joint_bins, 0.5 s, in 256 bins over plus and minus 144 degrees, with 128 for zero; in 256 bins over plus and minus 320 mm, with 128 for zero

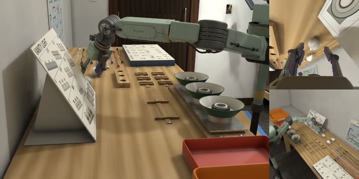R joints -31 104 94 75 63 58 31, 892 -197 924, 26 -50 -82, 93 35 8, 64. Torso joints 610. Base. Camera 1029 1040 1253, -24 -92 -31, -97 25 1

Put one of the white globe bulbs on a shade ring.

137 127 131 118 129 135 133 135 128 128 128 128
